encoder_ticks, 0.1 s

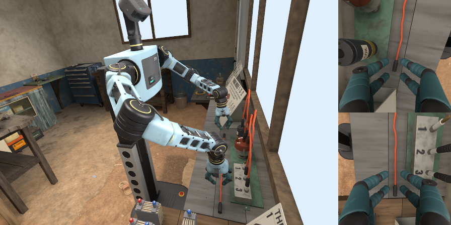R joints 75 55 -112 91 87 -46 34, 457 -268 102, 6 21 -98, 100 3 7, 23, tips 18 -19 131, 19 20 131, -19 19 131, -19 -19 131. L joints 35 40 -60 94 50 -73 54, 461 163 101, 13 -11 -99, -98 -16 -11, 22, tips 18 19 131, 19 -19 131, -19 -19 131, -19 19 131. Torso joints 879. Base. Camera 483 -824 708, -32 84 -44, 95 30 -11
2903,2671,772,3085,3043,1519,2433,23,18,-19,131,19,20,131,-19,19,131,-19,-19,131,2442,2506,1369,3116,2613,1220,2664,22,18,19,131,19,-19,131,-19,-19,131,-19,19,131,879,0,0,2048

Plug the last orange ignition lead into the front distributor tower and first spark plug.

2905,2599,724,2993,3000,1468,2486,23,18,-19,131,19,19,131,-19,19,131,-19,-20,131,2494,2419,1319,2976,2620,1168,2556,23,18,19,131,19,-20,131,-19,-19,131,-19,19,131,879,0,0,2048
